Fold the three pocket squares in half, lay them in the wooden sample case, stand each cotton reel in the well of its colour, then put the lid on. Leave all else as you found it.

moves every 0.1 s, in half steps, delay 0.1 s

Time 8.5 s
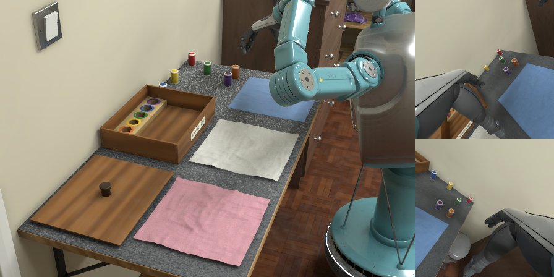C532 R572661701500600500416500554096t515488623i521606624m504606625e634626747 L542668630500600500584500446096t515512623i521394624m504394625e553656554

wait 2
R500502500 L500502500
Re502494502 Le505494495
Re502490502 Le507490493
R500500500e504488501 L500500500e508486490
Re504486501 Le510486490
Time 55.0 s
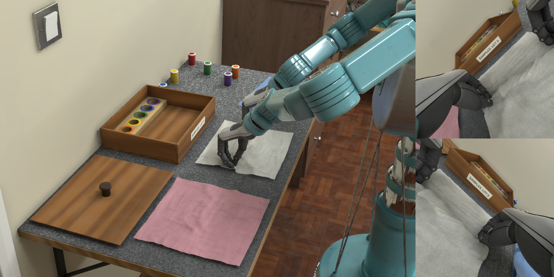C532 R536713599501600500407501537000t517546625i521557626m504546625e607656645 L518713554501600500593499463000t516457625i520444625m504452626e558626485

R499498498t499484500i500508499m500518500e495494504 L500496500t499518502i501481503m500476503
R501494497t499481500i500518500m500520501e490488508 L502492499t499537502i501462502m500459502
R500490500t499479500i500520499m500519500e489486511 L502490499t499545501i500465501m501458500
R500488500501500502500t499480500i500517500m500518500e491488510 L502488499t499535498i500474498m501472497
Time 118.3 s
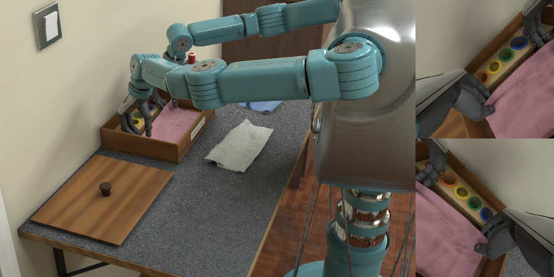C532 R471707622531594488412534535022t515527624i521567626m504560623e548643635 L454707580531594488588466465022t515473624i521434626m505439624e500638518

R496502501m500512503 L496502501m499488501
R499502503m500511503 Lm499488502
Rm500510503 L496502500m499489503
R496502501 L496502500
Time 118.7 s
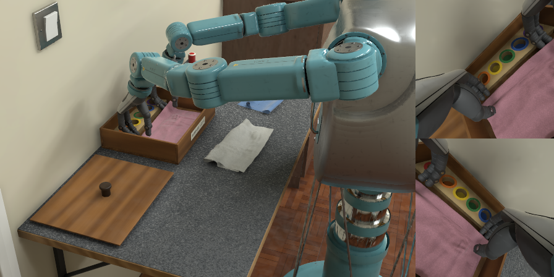C532 R471707622531594488412534535026t515526625i521567625m504566624e548643635 L454707580531594487588466465025t515474624i521433625m504434623e501638519

L496502500m500490503
R496502501 L496502500
Rm500509502 Lm500491503
hold
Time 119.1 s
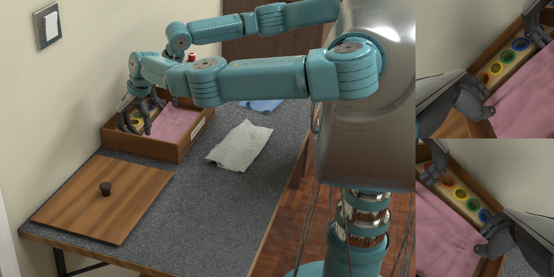C532 R470706622531594488412534535027t515526625i521567625m504568625e548643635 L454706580531594487588466465027t515474624i521433625m504432625e501638519

L498504501m500491503
Rm499508503 Lm500492503
R497498503 L496498501
R493486505501502502500 L494486502501500502500m500492503
R492474507501502504500m500506502 L493474503501500504500
R495466504502500506500m500502500e503480518 L494464500504500505500
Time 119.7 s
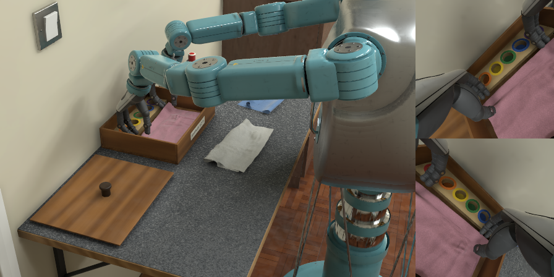C532 R470704623530594488412533535030t515526625i521567625m503574627e548642636 L453704580530594487588467466029t515474624i521433625m504426627e500636518

R502462499503500507500m501494498 L501462497503500507500m500505499
R507462497504500511500m500493498 L507460497504500511500m500508498
R517464493505500513500 L517462493505500513500e480476450
R528464489506500515500 L528466489506500515500
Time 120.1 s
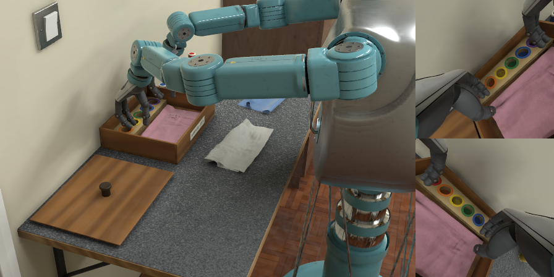C532 R470697623524597491410526536027t515526625i521567625m504569626e551639643 L453696580524597490590474465027t515474624i521433625m504430626e496632510

R535468486506500515500 L535470486506500515500
R539478485505500513500 L539476485506500515500
R539486485505500513500 L539484485505500513500
R541490484504500511500 L541490484504500511500
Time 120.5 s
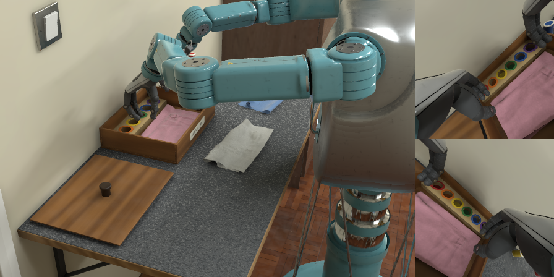C532 R477691620513599495408514537027t515526625i521567625m504568626e558640652 L460690577512599495592486464026t515474624i521433625m504432626e494629499

R543490483504500509500 L543492483506500509500
R545494483504500509500e524500523 L545494483504500509500
R544496481504500509500 L545494483503500507500
R543496483503500507500 L545496483502502506500
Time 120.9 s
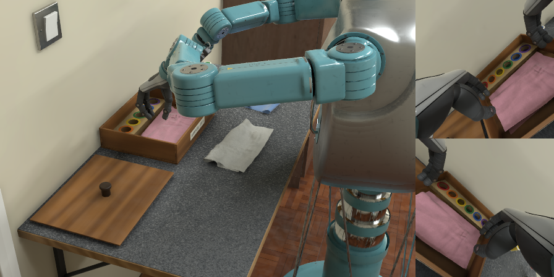C532 R486689617504600498407505537027t515526625i521567625m504568626e563641657 L469688574505600498593495464026t515474624i521433625m504432626e494629492

R539498485501500504500 L541500484502502506500e499498481
R535498486501500504500 L534500487502500506500
R525500488 L524498491
hold
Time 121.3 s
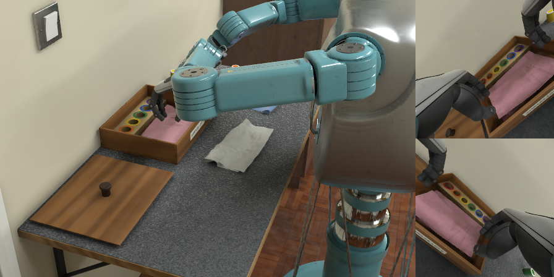C532 R494688613500600500407500537027t515526625i521567625m504568626e566643660 L477688571500600500593500463026t515474624i521433625m504432626e494629488

R502500499
hold
R500500500
R507500497t500496500i500504500m500503500 L508500499t500504500i500496500m500496500
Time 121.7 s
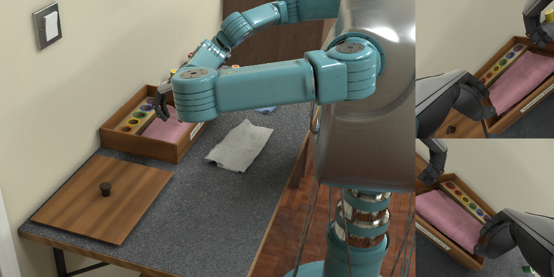C532 R495688613501600500407501537027t515526625i521567625m504568626e566643660 L478688570501600500593499463026t515474624i521433625m504432626e494629488

R519500493 L517500495500502500500
R529502491500502500500t500497500 L527502492
R536502488500504500500 L532502489498502501500
R540502487 L537502490498504501500
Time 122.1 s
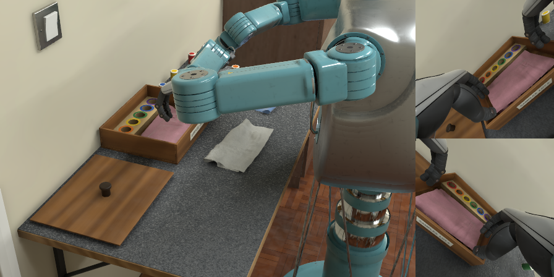C532 R499688611500600500408500538033t515522625i521571625m504571626e568644660 L482688569500600500593500462034t515478624i521429625m504429626e494630487

R544504485502502499500e508502505 L539504489500504500500
R545506484502504499500e508502503 L541506488500504500500
R545506484500504500500 L539506489500504500500
R545508484500504500500 L539508489500504500500
